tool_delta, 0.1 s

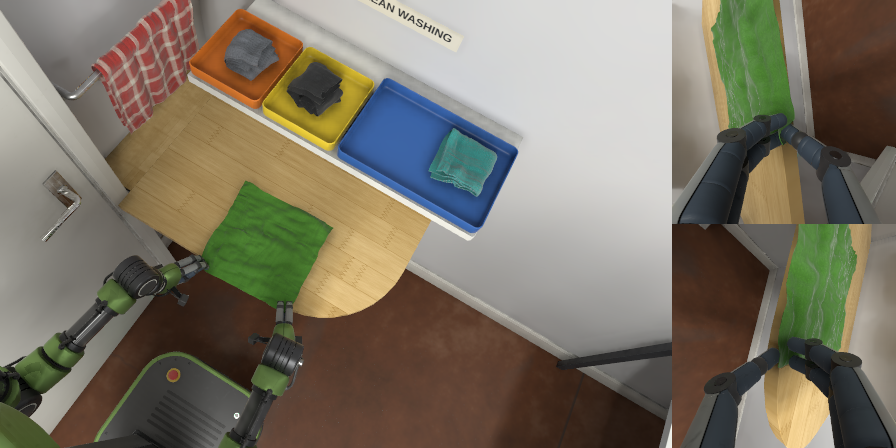R 6 1271 241, 1 62 79, 0 -79 62, 8, tips 0 -12 146, 12 12 147, -12 12 147. L -225 1272 357, 61 61 50, -47 79 -40, 0, tips 0 4 146, 12 -5 147, -12 -5 148. Base. Camera 1284, 11 93 36, 99 -11 0

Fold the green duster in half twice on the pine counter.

R501496500500500500492t500505500i500494500m500494500 L500500500t500481490i500515492m500517492 B500500500
